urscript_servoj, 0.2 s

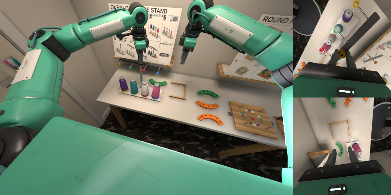R joints 96 18 -81 79 -86 101 151, 650 -43 269, -1 1 -100, -100 -1 1, 39. L joints 94 39 -81 96 94 -101 -5, 609 192 248, 0 0 -100, 89 46 0, 26. Torso joints 563. Base. Camera 127 21 584, 56 16 -81, 27 -96 0
servoj([1.6731, 0.3125, -1.4192, 1.3706, -1.5035, 1.7621, 2.6380]) # right
rq_move(166) # right
servoj([1.6348, 0.6814, -1.4123, 1.6755, 1.6390, -1.7649, -0.0865]) # left
rq_move(194) # left
set_torso([0.563])
set_base([0.000, 0.000, 0.0000])

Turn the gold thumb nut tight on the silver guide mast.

servoj([1.6278, 0.6790, -1.4036, 1.6676, 1.6414, -1.7736, -0.2568]) # left
rq_move(255) # left
set_base([0.000, 0.000, -0.0002])
